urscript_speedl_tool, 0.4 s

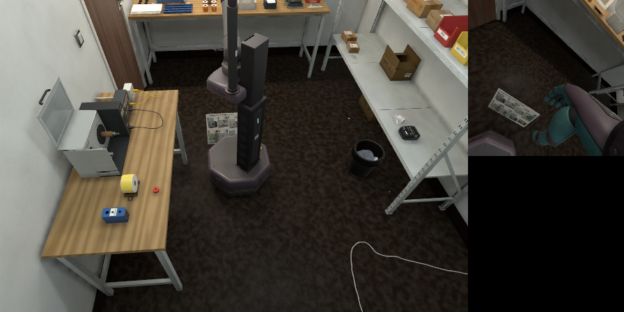R -49 1303 1961, 2 97 -26, -7 26 96, 67, tips 15 6 124, 21 88 125, 4 88 125, -12 89 121, -28 90 109. Base. Camera 2115, 0 77 63, 100 0 0

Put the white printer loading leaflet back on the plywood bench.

speedl(in_tool([0.001, 0.023, 0.086, 0.00, 0.00, 0.00]), a=5)
rq_move(75)
set_thumb([0.000, 0.000, 0.000])
set_index([0.000, 0.000, 0.000])
set_middle([0.000, 0.000, 0.000])
set_ring([0.000, 0.000, 0.000])
set_little([0.000, 0.000, 0.000])
set_base([0.000, 0.000, 0.000])
